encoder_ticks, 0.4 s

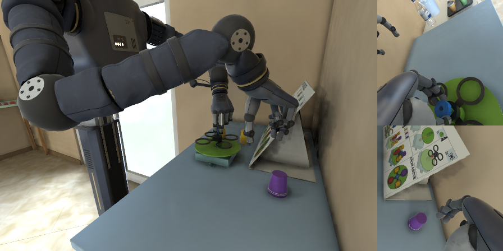R joints 44 22 -38 87 52 -73 -14, 601 -85 183, 0 1 -100, 64 77 1, 60, tips 15 10 124, 24 84 125, 6 84 125, -10 40 66, -21 39 59. L joints 57 54 -88 116 59 -40 2, 419 114 109, 0 1 -100, -43 90 1, 22, tips 15 -28 124, 23 -65 125, 6 -65 125, -10 -41 58, -21 -40 53. Torso joints 802. Base. Camera 634 -495 336, -46 83 -30, 88 47 -4
2544,2302,1611,3034,2641,1217,1888,60,15,10,124,24,84,125,6,84,125,-10,40,66,-21,39,59,2691,2657,1046,3366,2725,1592,2070,22,15,-28,124,23,-65,125,6,-65,125,-10,-41,58,-21,-40,53,802,0,0,2048

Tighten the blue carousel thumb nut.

2545,2302,1611,3032,2642,1217,1887,60,15,10,124,24,85,125,6,84,125,-10,40,66,-21,39,59,2810,2594,956,3219,3198,1522,1401,7,16,-43,120,23,-57,123,6,-60,123,-11,-42,56,-21,-41,51,802,0,0,2048
